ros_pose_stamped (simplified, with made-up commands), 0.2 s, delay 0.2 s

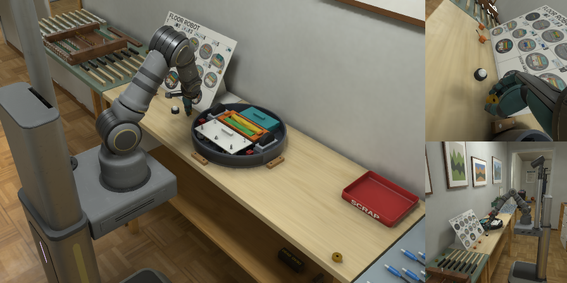R 462 220 33, 0 0 -100, 63 78 0, 18, tips 13 23 104, 21 53 105, 5 55 106. Base. Camera -392 -912 922, 53 61 -59, 76 -65 1
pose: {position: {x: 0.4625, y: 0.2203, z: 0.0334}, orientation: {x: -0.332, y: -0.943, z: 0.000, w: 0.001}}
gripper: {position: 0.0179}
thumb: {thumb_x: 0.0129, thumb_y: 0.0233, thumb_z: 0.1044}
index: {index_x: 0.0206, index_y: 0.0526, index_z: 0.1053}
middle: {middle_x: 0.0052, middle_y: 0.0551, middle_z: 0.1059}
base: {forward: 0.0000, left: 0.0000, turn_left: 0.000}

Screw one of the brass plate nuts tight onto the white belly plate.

pose: {position: {x: 0.4622, y: 0.1964, z: 0.1054}, orientation: {x: -0.159, y: -0.987, z: 0.000, w: 0.001}}
gripper: {position: 0.0031}
thumb: {thumb_x: 0.0139, thumb_y: 0.0328, thumb_z: 0.1024}
index: {index_x: 0.0192, index_y: 0.0495, index_z: 0.1043}
middle: {middle_x: 0.0051, middle_y: 0.0502, middle_z: 0.1043}
base: {forward: 0.0002, left: -0.0003, turn_left: 0.000}
